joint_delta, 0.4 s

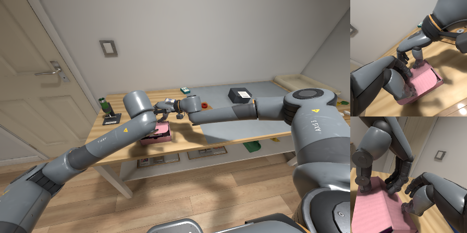R joints 78 62 -98 103 27 5 75, 601 6 97, 5 49 -87, 63 66 41, 25, tips 17 26 124, 25 68 125, 6 67 125, -14 68 121. L joints 47 35 -49 123 31 -102 72, 524 23 124, -5 -3 -100, -100 0 5, 31, tips 16 -23 124, 26 -70 125, 6 -71 125, -15 -71 121. Torso joints 576. Base. Head -10 43. Camera 132 -14 536, 72 -13 -68, -17 -98 0

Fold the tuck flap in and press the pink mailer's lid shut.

R499500501500500500499503t499497500i500500500m500500500r500500500 L499495506489517497495499t500499500i500500500m500500500r500500500 B500500500 E500499
